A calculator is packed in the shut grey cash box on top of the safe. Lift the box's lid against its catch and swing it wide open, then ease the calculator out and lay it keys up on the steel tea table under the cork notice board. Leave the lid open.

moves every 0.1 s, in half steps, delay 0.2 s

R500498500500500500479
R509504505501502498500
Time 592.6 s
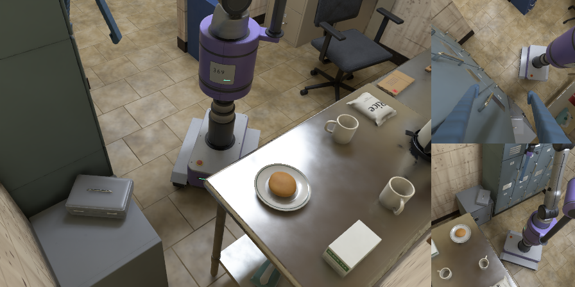C548 R384704570500600500597500478190e471542599

R522516515500508496460
R541536515498512493460
R558558511499514491460
R565570492498512493460
R566578471498510495460
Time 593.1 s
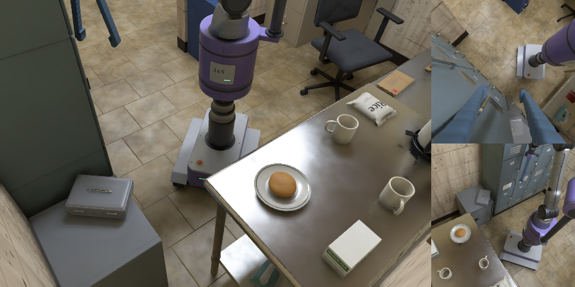C548 R394714572505600499595495469101e470542600

R561576457498506499460
R553576445497504501460
R545574436496502505467
R540572432493498506481
R538570427492496510500
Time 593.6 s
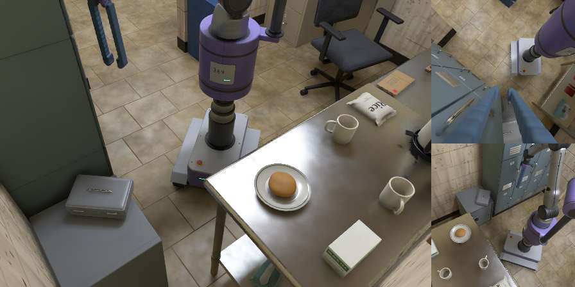C548 R408735558503600498594496465016e467545591

R534570425491496512500
R529570421491496512500
R526570420489494513500
R524570419488494515500
R522566418487494517500
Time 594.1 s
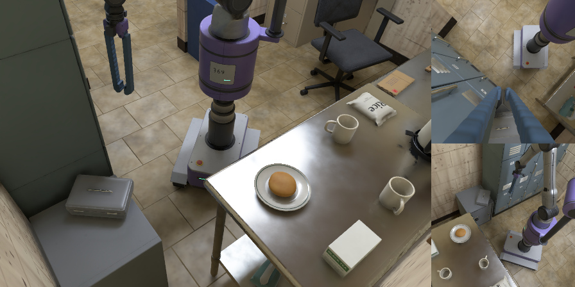C548 R415753539494600493595504469016e463552574

R518566417487494519500
R514568418486494520500
R509564414485494522500
R510564405482494525500
R505568419482494525500
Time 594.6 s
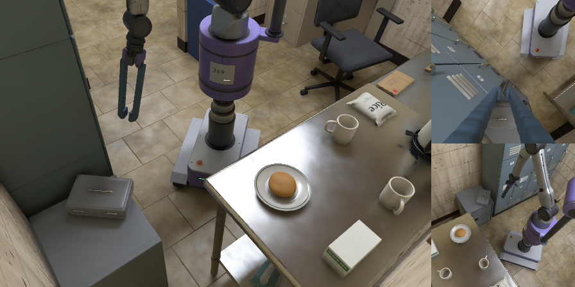C548 R419774515475595482594520473016e460565551

R499562434482494525500
R496556441480494525500
R494552453481496523500
R491546460482496521500
R491542467481496523500
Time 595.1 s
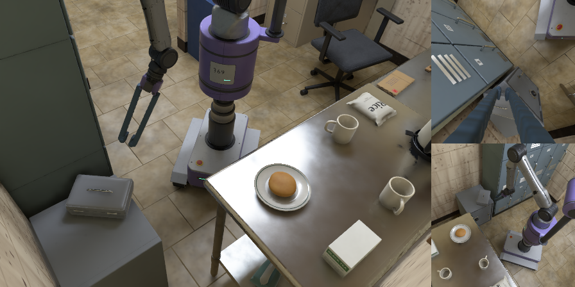C548 R418789500457585470590536474016e457592523

R488538474481496523500
R484536479482498521500
R485532484482498521500
R485530490481498523500
R482528496481498523500
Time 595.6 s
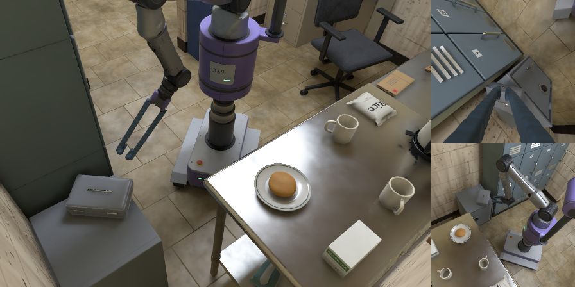C548 R414800493442568456581550470016e453624506

R484520498482498519500
R489512502486500514500
R493506502490500509500
R497502501
R497500501497500503500
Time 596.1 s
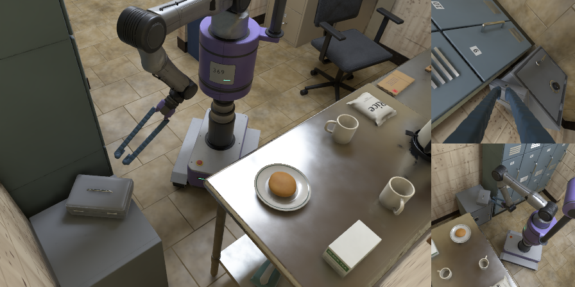C548 R411805492434555449575556465016e449653500

hold
hold
hold
hold
hold
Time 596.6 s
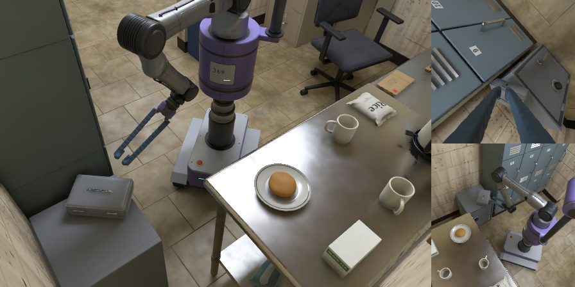C548 R411805493434554448574556464016e449656500

hold
R501496503
R501494503
hold
hold
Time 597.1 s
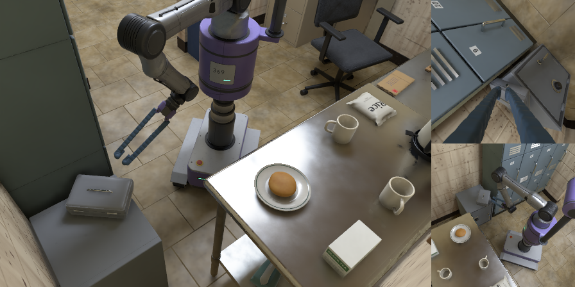C548 R411805493434554448574556464016e449656500

R500498500
R493512497499500502500
R484530496496500505500
R474552490493500508500
R466566487489500511500
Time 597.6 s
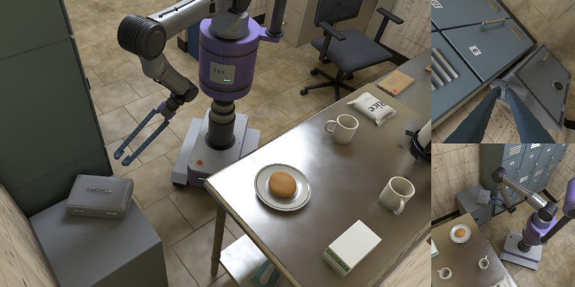C548 R409808492433553448573557463016e448661500

R463570484489500511500
R462564482492500510500
R466542481495500507500
R471522481497500503500
R477508481
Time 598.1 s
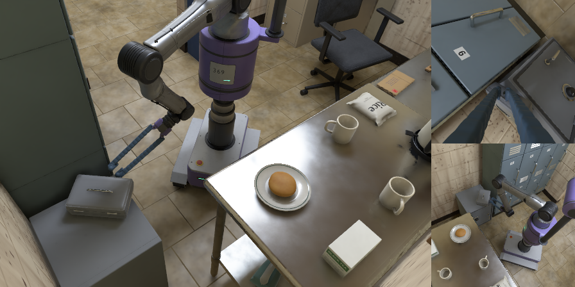C548 R399825487428542444568561459016e444686503

R484498486
R489494489
R494488493
R496450492
R498408489
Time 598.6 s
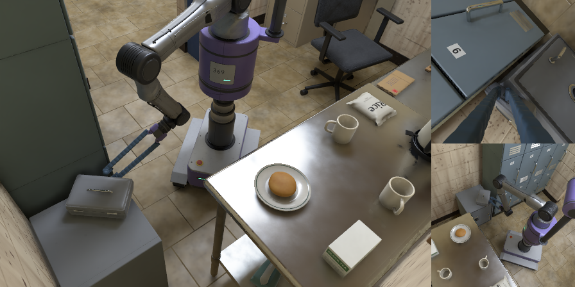C548 R395825484428542444568561459016e442685504

R499390480
R501400475
R498412465503500499500
R496416458505500498500
R497420450505500498500
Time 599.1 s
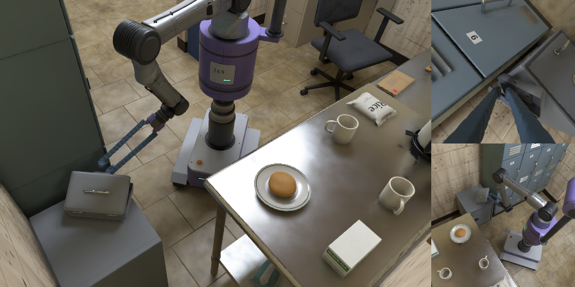C548 R395802478429543445569561460016e446657502

R498426442507500498500
R499432434507500498500
R499440429506500496500
R498448425506500496500
R496456419506500496500
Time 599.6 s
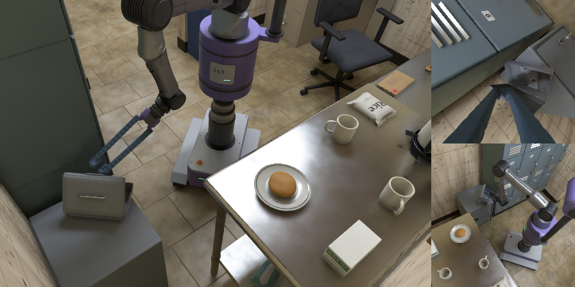C548 R393785462430549448570561464016e458627502

R497468416508500496500
R498474414508498496500
R499484427505498498500
R498492448503500497516
R499502478498504493500
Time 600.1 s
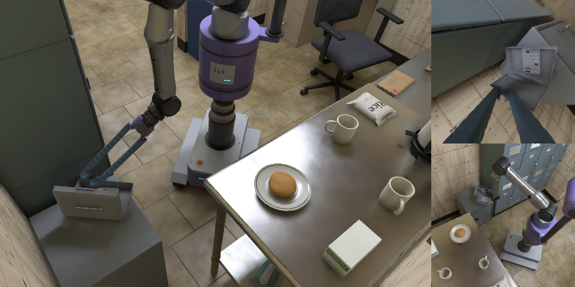C548 R392778439432554452572562468016e470613501

R504508508493508489540
R506518530487512482535
R509524540485518477540
R509528544484522473536
R507530543484522473540
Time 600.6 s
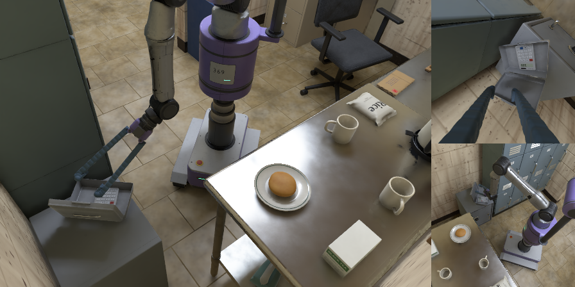C548 R393782442434559454575550456083e470612502

R505536543484522473526
R505540543485524471520
R502546539485524471500
R499552536484522473500
R496558533484520473500
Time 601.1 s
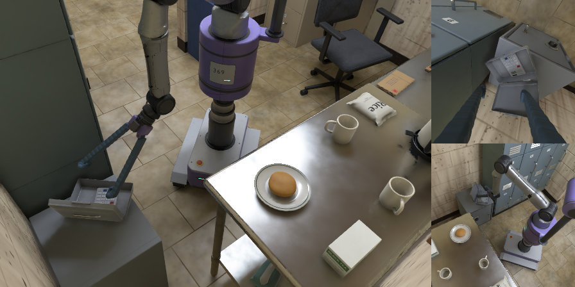C548 R395792453440568458572522434139e463613505

R493554530486520475500
R494540521490516481500
R498524512494508487500
R501512509498504493500
R500504506
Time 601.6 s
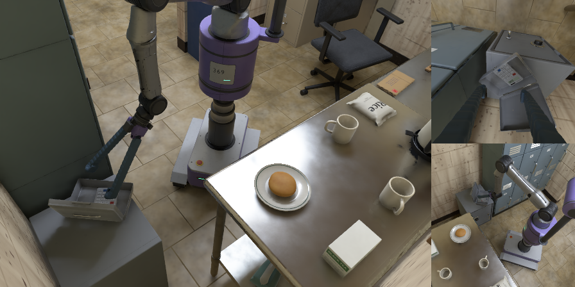C548 R394805459447574458563501422139e454620508

hold
R499498502
R499496502498500499500
hold
hold
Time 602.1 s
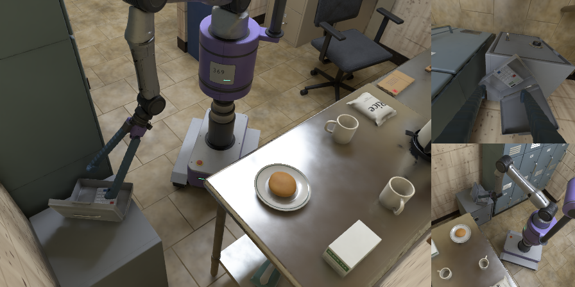C548 R394806459448574458562500422139e453620508

hold
R501498498505496498500
R501500496510492495496
R503500493515486495500
R503504491518482492491
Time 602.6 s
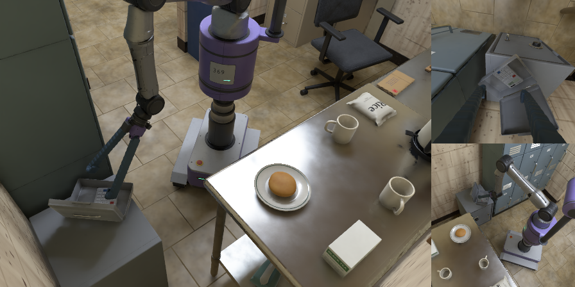C548 R394807459451577460566503424135e452618509

R502504490521478489500
R502506490524474488496
R503510491524472488500
R504512489524470488496
R503512491522470487500
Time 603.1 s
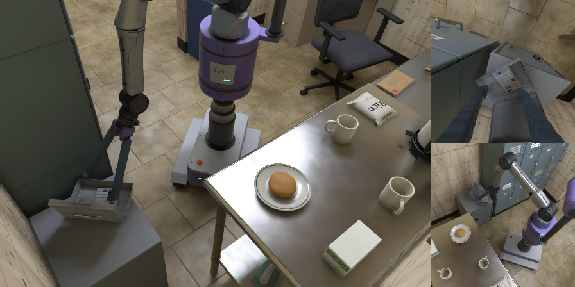C548 R395809456465588467580509440126e449613514

R501512492521470489500
R503516493521468489500
R503518491519468488500
R503520493519470490500
R503520493519470490500
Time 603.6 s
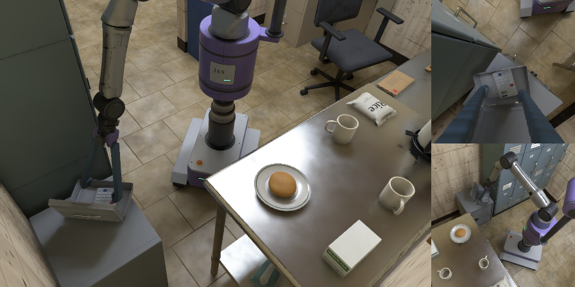C548 R395814454484596478594508468122e444617516

R504522495519468490500
R501524496516468491500
R503532499514472492500
R503538499511478493500
R503542499506488496500
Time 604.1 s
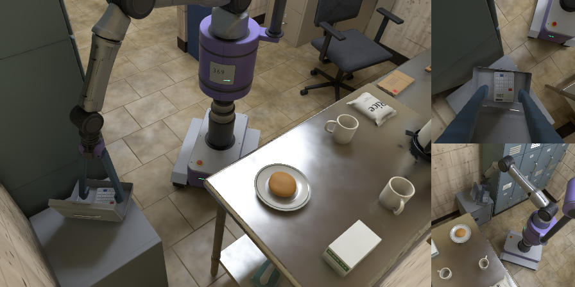C548 R396822452498600492600502497122e441632512

R502538501
R501532503
R500524500
R500514500
R498506499
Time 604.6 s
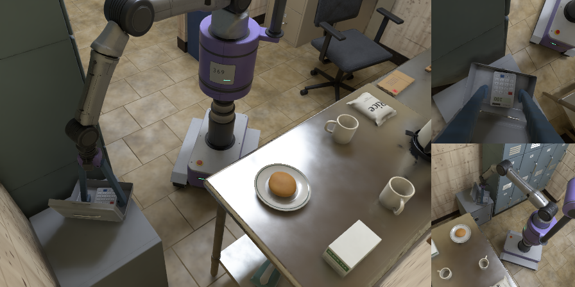C548 R396832452500600495600500502122e439643510

R499500502500500500500
hold
hold
R500498500500500500468
hold
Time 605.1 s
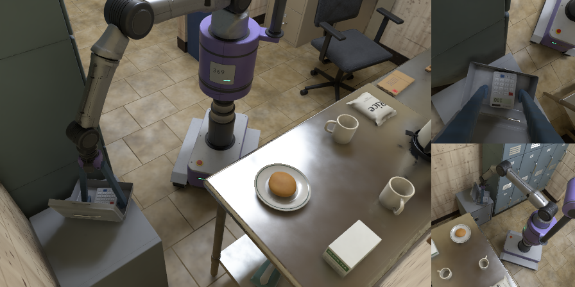C548 R396833452500600495600500502122e439644510

R502498501
hold
hold
hold
R499484502
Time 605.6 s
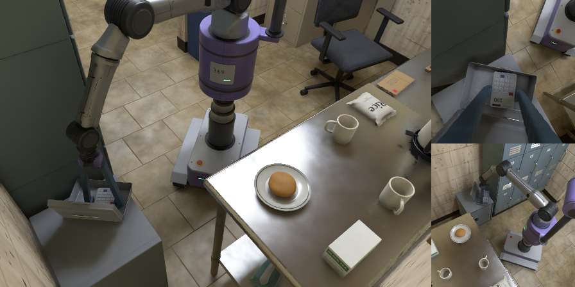C548 R396833452500600495600500502094e439644509

R499464502
R499444502
R500430500
R502414501
R506396500
R523390502
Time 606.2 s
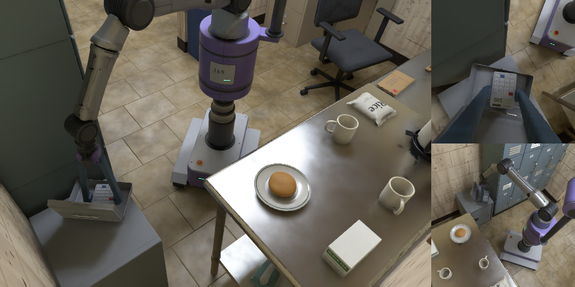C548 R396821452500600494600500502094e441631512

R543394499
R566410499
R582420498
R589426497
R589426497
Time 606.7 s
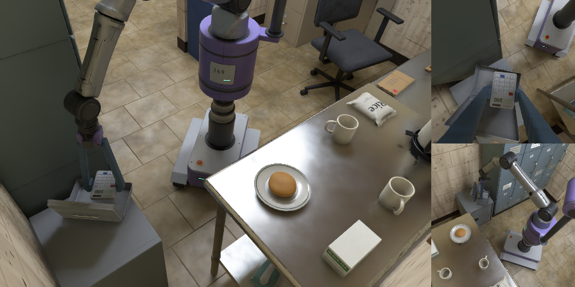C548 R409794451499600494600501502094e453607515

R590426499
R592426500
R591428497
R591428497
R591426497
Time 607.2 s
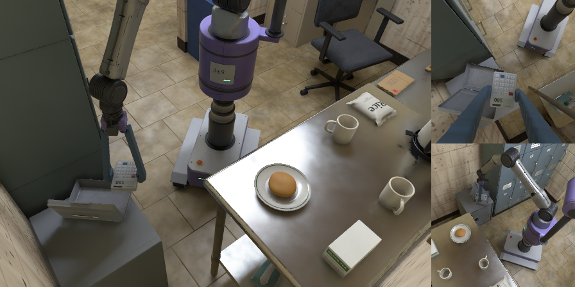C548 R431777450499600494600501502094e470589517

R590426499
R591426497
R591430497
R592432498
R594434499
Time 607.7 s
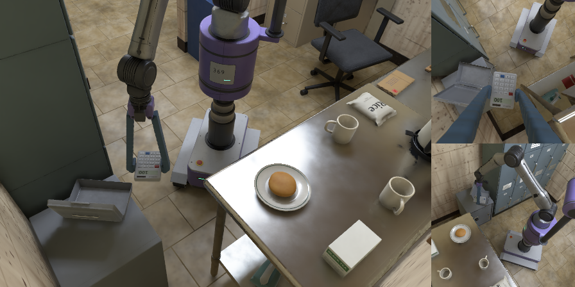C548 R455758448499600495600501502094e488573523

R596436500
R599440498
R599444496
R603448498
R605452499
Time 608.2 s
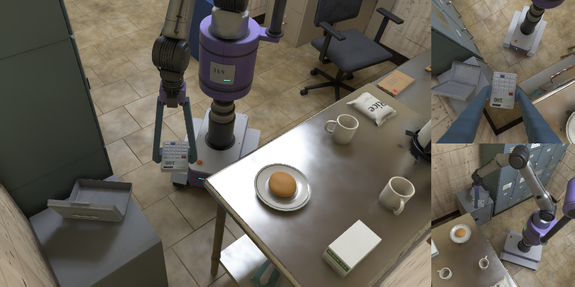C548 R481742447499600495600501502094e505562529

R605456499
R608458497
R610462498
R610468498
R610472498
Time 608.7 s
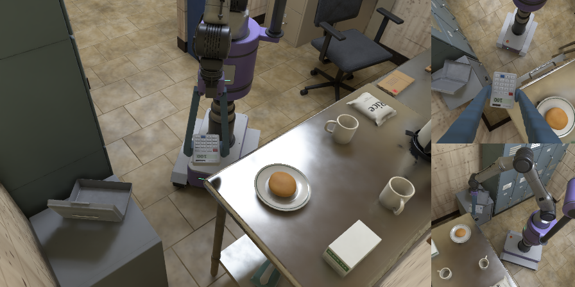C548 R509731446499600495600501502094e521556534

R610476498
R611480499
R612484497
R614486498
R614490498
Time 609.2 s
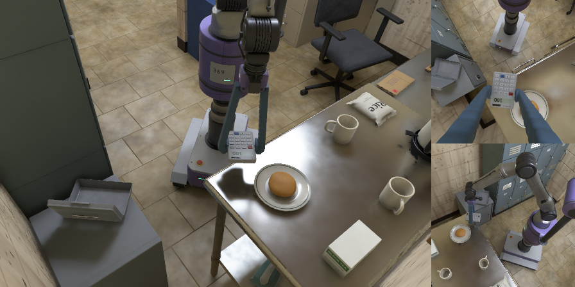C548 R539725444499600495600501502094e536555536

R614494498
R612500497
R613502499
R614500498
R614500498
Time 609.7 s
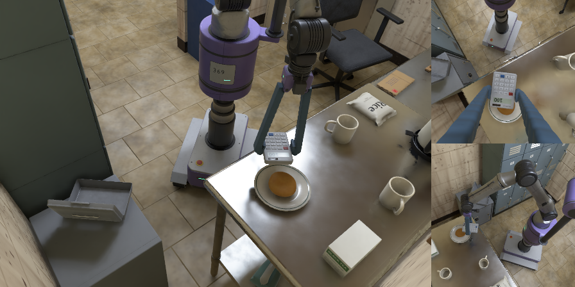C548 R569725442499600495600501502094e551559534

R611500499
R611500499
R614502498
R614502498
R610506498
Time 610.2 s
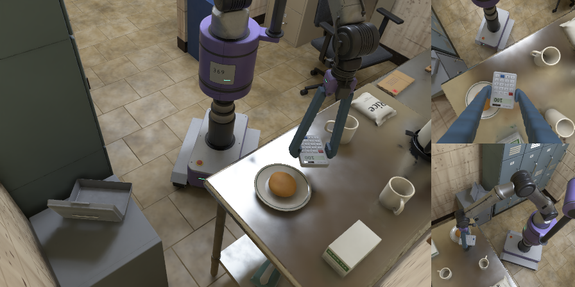C548 R602726441499600495600501502094e567566531

R605514499
R595534497
R579556500
R552574498
R530578500
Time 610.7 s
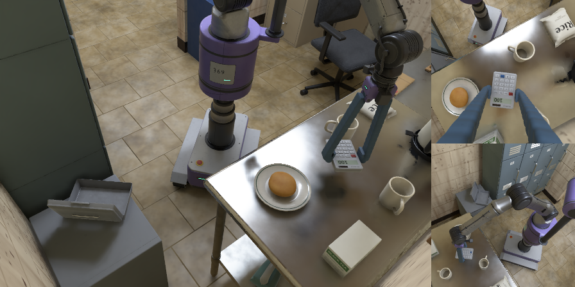C548 R627732439499600496600501502094e582577526

R510564502
R501542503
R499518502
R497506501
hold
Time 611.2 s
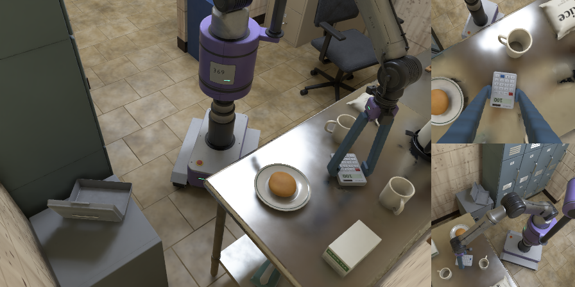C548 R633749439500600495600500502094e586584522

R499496502
hold
R501500503
R499504502
R499508502
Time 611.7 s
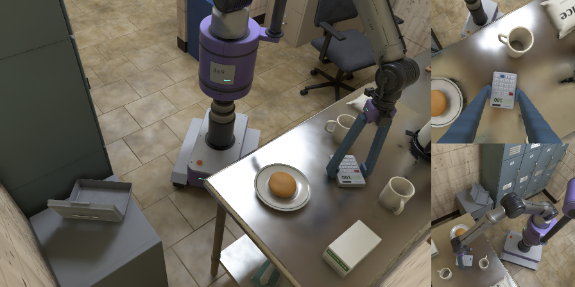C548 R633750439500600495600500502094e587584522

R500508500
R500508500
R499496502
hold
hold
